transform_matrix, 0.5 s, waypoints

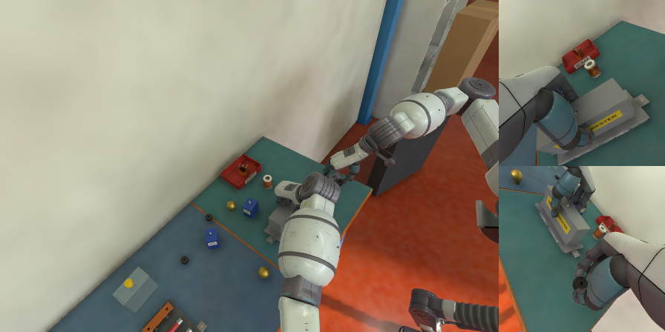R 594 -258 71, 0 0 -100, 94 34 0, 21, tips 21 36 153, 33 79 154, 9 77 155. L 732 -77 67, 0 0 -100, -96 28 0, 29, tips 23 -23 153, 22 -89 154, 9 -56 79. Base. Camera 555 453 923, 35 -57 -74, -90 -42 -10
right matrix: -0.341 0.940 -0.004 0.594 0.940 0.341 0.004 -0.258 0.005 -0.002 -1.000 0.071; gripper: 0.021; thumb: 0.021 0.036 0.153; index: 0.033 0.079 0.154; middle: 0.009 0.077 0.155
left matrix: -0.276 -0.961 0.004 0.732 -0.961 0.276 -0.004 -0.077 0.003 -0.005 -1.000 0.067; gripper: 0.029; thumb: 0.023 -0.023 0.153; index: 0.022 -0.089 0.154; middle: 0.009 -0.056 0.079
base: 0.000 0.000 0.000

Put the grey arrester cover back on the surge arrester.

right matrix: -0.340 0.940 -0.004 0.594 0.940 0.340 0.004 -0.258 0.005 -0.003 -1.000 0.071; gripper: 0.006; thumb: 0.022 0.057 0.147; index: 0.032 0.066 0.150; middle: 0.008 0.069 0.151
left matrix: -0.275 -0.961 0.001 0.732 -0.961 0.275 -0.003 -0.080 0.003 -0.002 -1.000 0.066; gripper: 0.014; thumb: 0.024 -0.048 0.148; index: 0.026 -0.067 0.149
